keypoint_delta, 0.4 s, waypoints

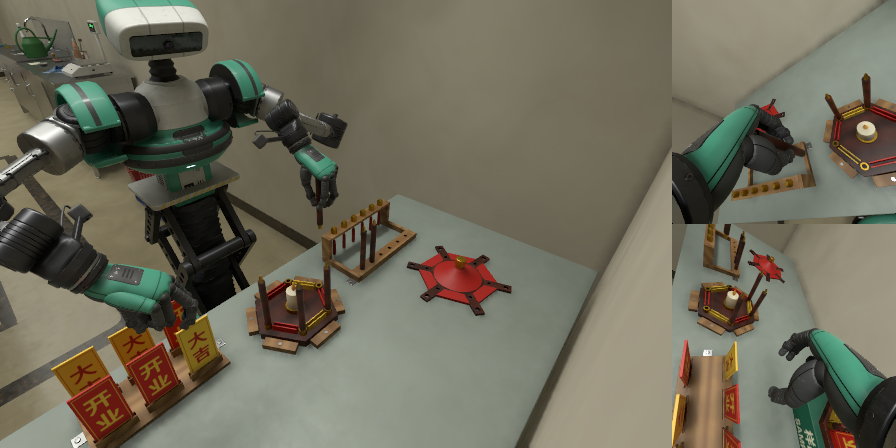R -285 449 394, 0 100 1, 98 -1 22, 52, tips 15 13 124, 24 80 125, 6 81 125, -10 40 66, -22 39 59. L -46 438 757, 1 100 -1, -85 1 53, 7, tips 16 -35 123, 23 -55 125, 6 -58 125, -10 -42 56, -22 -42 51. Base. Camera 689, 0 55 83, 100 1 0

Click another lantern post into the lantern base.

R500500500495501499504501501t500499500m500500500r500500499l500500500 L375562435504499497495499508t500484494i498507497m500510495r500500500l500500500 B500500500
